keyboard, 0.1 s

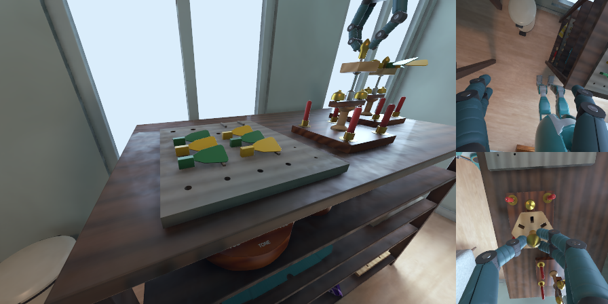R 358 -86 471, -4 100 1, -37 -2 93, 14, tips 0 -16 145, 12 15 147, -12 16 146. L -413 -131 74, 0 100 0, 82 0 57, 126, tips 0 75 145, 12 -74 147, -12 -74 147. Base. Head -35 25. Camera 168, 0 42 91, 100 0 0

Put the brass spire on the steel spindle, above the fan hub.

R> f3 x14 thumb 0 -5 3 index 0 5 2 middle 0 3 1
